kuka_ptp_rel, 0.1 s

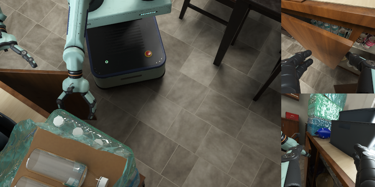R joints 60 16 -9 136 69 96 -117, 461 -506 864, 98 19 -7, 20 -97 14, 152, tips 0 -92 177, 15 90 178, -15 90 178. L joints -70 75 -35 86 140 -9 -6, 638 -292 687, 67 -19 -72, -28 -96 0, 103, tips 0 65 176, 15 -61 178, -15 -61 178. Torso joints 307. Camera 1152 -75 2012, -38 6 -92, 20 98 -2

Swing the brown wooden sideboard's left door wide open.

L: PTP_REL {A1 -0.25, A2 -0.05, A3 -0.16, A4 0.34, A5 -0.09, A6 0.19, A7 0.15}
L: GRIP(87.4)
